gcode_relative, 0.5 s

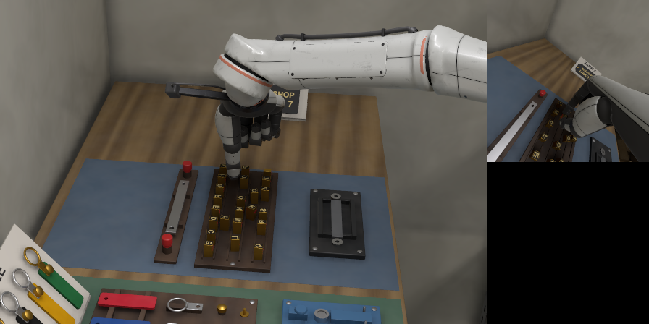R 669 -169 64, 3 -2 -100, 36 -93 3, 0, tips 21 53 177, 23 81 178, 9 61 97, -14 57 87, -30 58 78. Base. Camera 170 947 799, 34 -79 -51, -91 -41 3

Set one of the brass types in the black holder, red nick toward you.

G91 G1 X-25.8 Y-2.0 Z10.0 A-0.2 B0.1 C34.1 S0.0
M100 (middle) 0.1 0.5 -5.6
M100 (ring) 0.3 0.8 -5.1
M100 (little) -1.4 1.5 -4.2
